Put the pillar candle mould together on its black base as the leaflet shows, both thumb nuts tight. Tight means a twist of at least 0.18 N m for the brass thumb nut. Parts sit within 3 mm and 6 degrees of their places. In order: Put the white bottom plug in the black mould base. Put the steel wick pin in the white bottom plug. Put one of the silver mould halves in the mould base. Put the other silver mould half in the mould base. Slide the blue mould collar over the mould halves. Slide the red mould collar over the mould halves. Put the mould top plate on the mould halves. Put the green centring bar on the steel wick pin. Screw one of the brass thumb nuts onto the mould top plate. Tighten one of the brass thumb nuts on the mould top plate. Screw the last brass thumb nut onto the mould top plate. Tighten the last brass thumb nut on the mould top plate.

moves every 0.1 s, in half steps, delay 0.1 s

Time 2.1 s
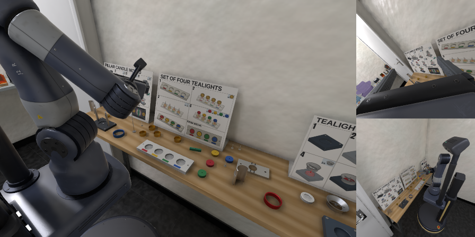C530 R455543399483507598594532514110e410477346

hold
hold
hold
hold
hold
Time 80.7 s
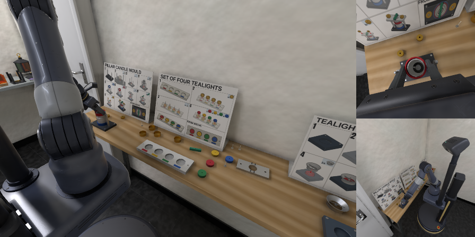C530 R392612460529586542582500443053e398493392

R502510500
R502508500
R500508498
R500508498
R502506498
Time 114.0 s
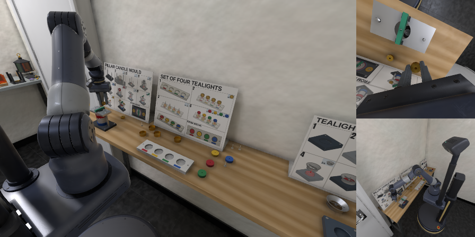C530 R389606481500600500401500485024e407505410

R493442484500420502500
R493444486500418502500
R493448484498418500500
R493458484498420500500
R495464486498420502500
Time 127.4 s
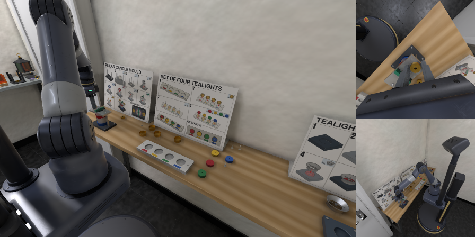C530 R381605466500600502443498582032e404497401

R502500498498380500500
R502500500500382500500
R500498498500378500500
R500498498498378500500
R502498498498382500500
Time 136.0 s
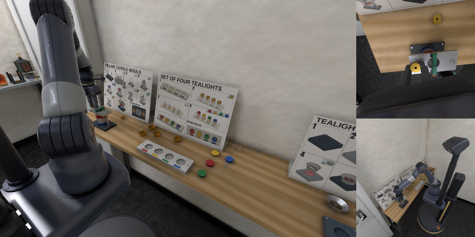C530 R381606466499600501586501449025e405497401

R500500500502624500500
R500500500500622500500
R500500500500620500500
R500500500502620500500
R500500500502622500500
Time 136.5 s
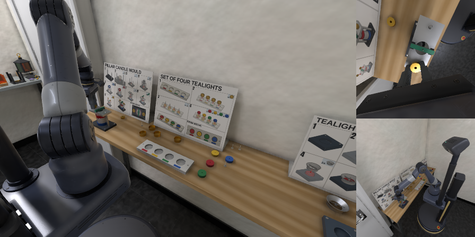C530 R381606466499600501480501402025e404497401

R500500498502622500500
R502500498502622500500
R502500498502620500500
R500500498500618500500
R500500498500622500500
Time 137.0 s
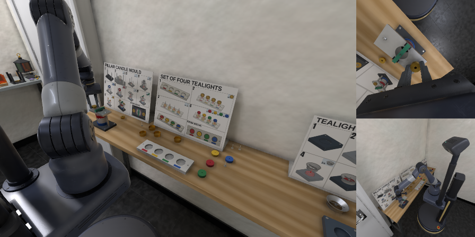C530 R381606466499600501406500465025e404497401

R500500498502622500500
R500500498502620500500
R500500498500620500500
R500500498500622500500
R500500498502620500500
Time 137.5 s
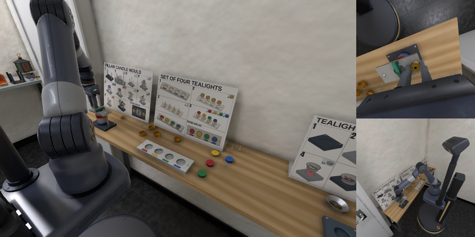C530 R381606466499600501428499569024e404497401

R498500498502622500500
R498500498502620500500
R498500498502620500500
R498500500502622500500
R498500500502612500500
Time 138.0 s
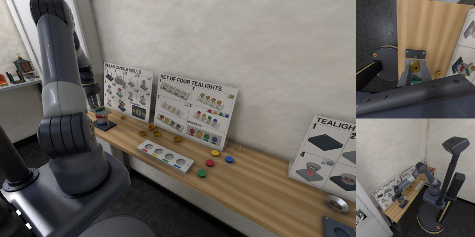C530 R382606466500600501532500595024e404497401

R498500500502570500500
hold
hold
R498500500502500500500
hold
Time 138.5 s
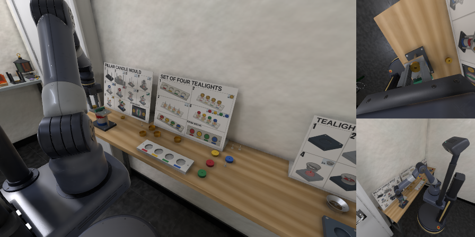C530 R381606466499600500569500573024e404498401

hold
R500498498500500500500
hold
hold
hold
R502498498500500500500
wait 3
R500498498500500500510
R500498500502498500508
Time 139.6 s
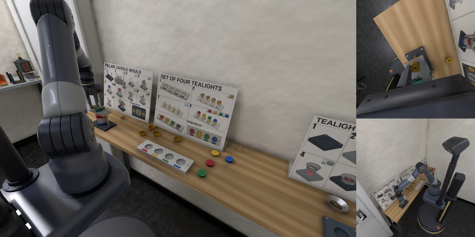C530 R381606466499600500569500572025e405497401

R498500500502490500500
R500500500502448500500
R500500500500404500500
R502498498500382500500
R502498498500382500500
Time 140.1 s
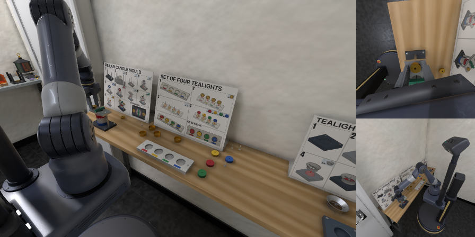C530 R381606466500600501528499596032e404497401

R502498498498380500500
R500500498498380500500
R500500498500380502500
R502498498500380502500
R502498498500380500500
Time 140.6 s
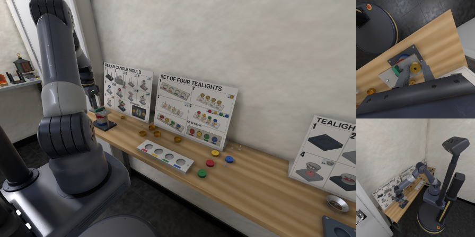C530 R381606466499600502425498567032e404497401

R500498498500380498500
R500498498500380500500
R502498498498378500500
R502500498498380500500
R500500500500382500500
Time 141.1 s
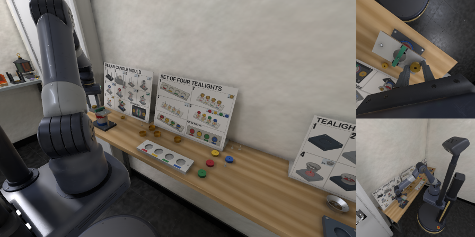C530 R381606466499600501408500462032e404497401

R502498500500380500500
R502498498500378500500
R502498498500380500500
R500498498500380500500
R500498498500378500500
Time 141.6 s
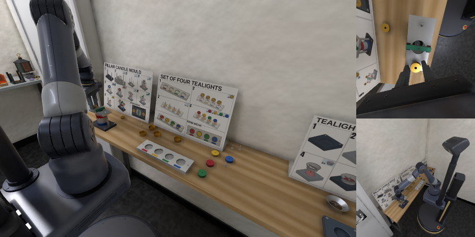C530 R381606466499600501494501400032e404497401

R502498498500380500500
R502500498500382500500
R502500498500382500500
R500498498500378500500
R500498498500388500468
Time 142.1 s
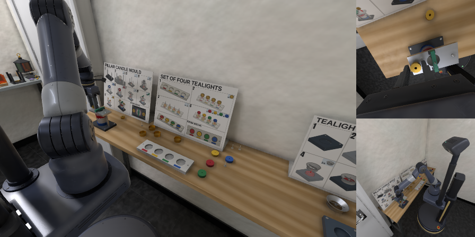C530 R381606466499600501587501451032e404497401

R502498498500428500500
R500498500500476500500
hold
R500498500500508500500
R500498500500546500500
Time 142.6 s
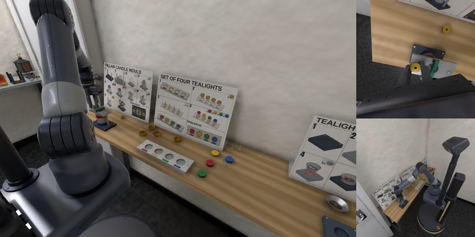C530 R381606465500600501600501492026e404497401

R500498500502588500500
R500500500502612500500
R500500500502616500500
R500500500502612500500
R500500500502612500500
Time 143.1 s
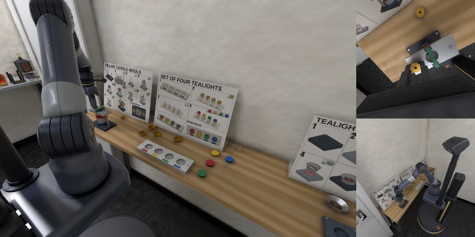C530 R381606466500600501559501419026e404497401

R500500500502612502500
R502500500502614502500
R502500500502612500500
R502500500502610500500
R502500498502612500500
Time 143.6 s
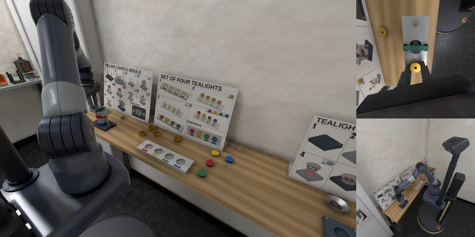C530 R381606466499600501460501408026e404497401

R500500498502612500500
R500500498500612500500
R500500498500612500500
R500500498500612500500
R500500498500610500500
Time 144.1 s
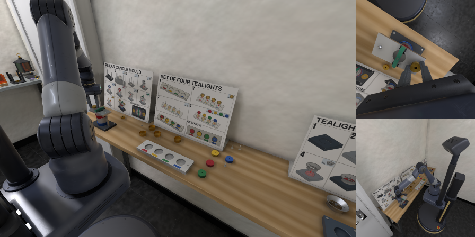C530 R381606466499600501401499489026e404497401

R500500498500588500500
R500500498500566500500
R500500498500556500500
R500500498500554500500
R500500498500554500500
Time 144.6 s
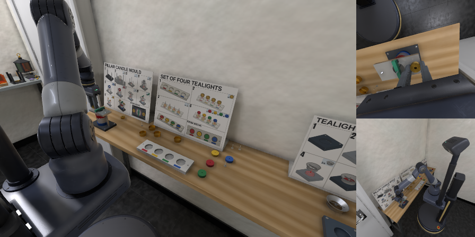C530 R381606466499600501417499556026e405498401

R500500498500556500500
R500498498502556500500
R498498498502554500500
R498498498500552500500
R498498498500554500500
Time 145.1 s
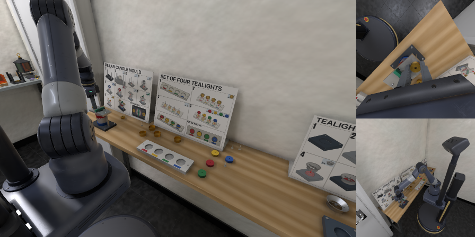C530 R381606466499600501456499590026e404497401

R498498498500554500500
R498498498500554500500
R498498498500542500500
R498498498500526502500
R500498500502520502500
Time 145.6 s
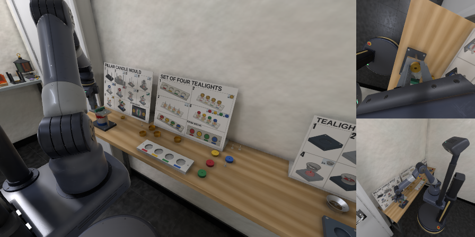C530 R381606466500600501497499600026e404498401

R500498500502520500500
R500498500500520500500
R500498500500520500500
R502498500500520500500
R502498498500518500500
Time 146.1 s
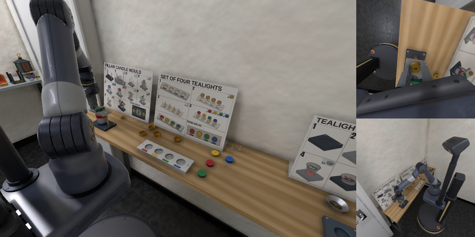C530 R381606466499600501514499599026e404498401

R502498498502518500500
R502498498502520500500
R500500498500520500500
R500500498500520500500
R502500498500532500500
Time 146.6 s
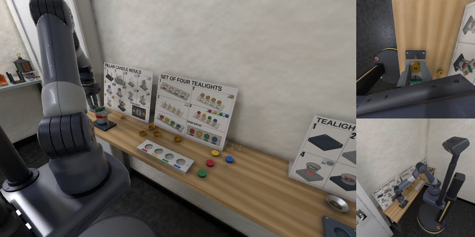C530 R381606466500600501532499595026e404497401

R502500498500546500500
R502498498500554500500
R500498498500552500500
R500498498500534500500
R502498498500482500500
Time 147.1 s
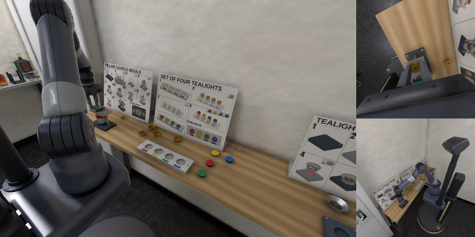C530 R381606466500600501566500575025e404498401

hold
hold
hold
hold
R500498498500498500512
hold
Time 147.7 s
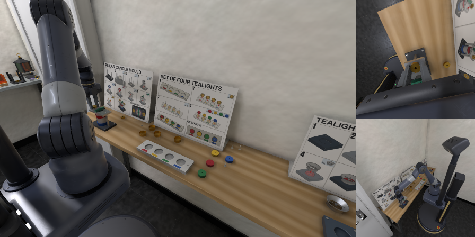C530 R381606466500600501558500581024e404498401

hold
hold
hold
hold
R502486498
R504470500500498500500
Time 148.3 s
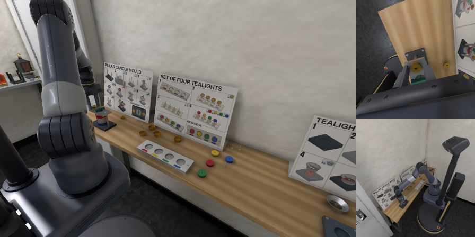C530 R381606466500600501558500582036e404498401

R510454503500488500500
R520450507500474500500
R537458510500454500500
R549472515498436500500
R555484519498428502500
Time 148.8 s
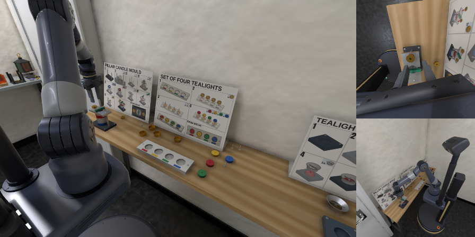C530 R387595468500600501535499594036e408494397

R559498521498424502503
R559520519500424500500
R557544519500424500500
R557572519500426500500
R555590519500428500500
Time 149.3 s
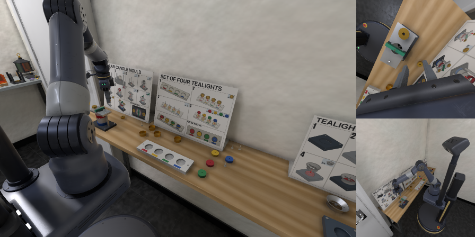C530 R402601474499600500465499594039e414496402

R549590515500434500500
R543582514500442500500
R535568510500456500500
R522550505500472500500
R510532501500486500500
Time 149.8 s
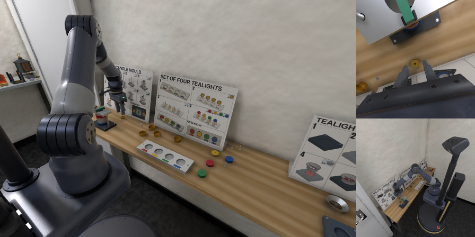C530 R414623478500600500424500564039e418508414

R502518498
R500508498
hold
hold
hold
R502506498502502500500
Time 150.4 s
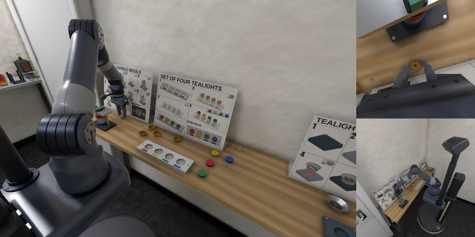C530 R415627478500600500421500562039e419511417

R502514498502504500500
R502516498500504500500
R502512498
R500506498500502500500
hold
